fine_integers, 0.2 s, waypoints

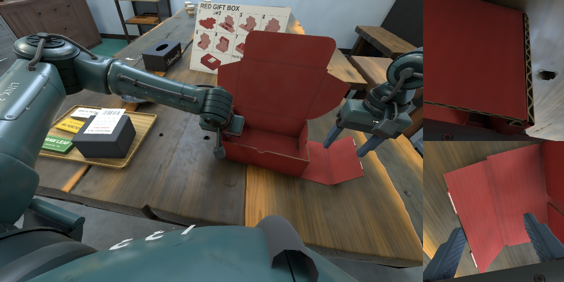R 494 -208 74, 1 3 -100, 1 100 3, 72. L 500 109 25, 54 0 -84, 0 100 0, 10. Base. Head 18 47. Camera 101 25 412, 65 22 -73, 31 -95 0
49403,-20829,7374,148,31313,531,7158,49989,10944,2454,-31,25729,7,951,0,0,0,3192,8159

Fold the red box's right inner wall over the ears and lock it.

49503,-20241,6868,153,31309,1526,4058,50236,11066,438,-88,25357,91,819,3,-2,1,3186,8152
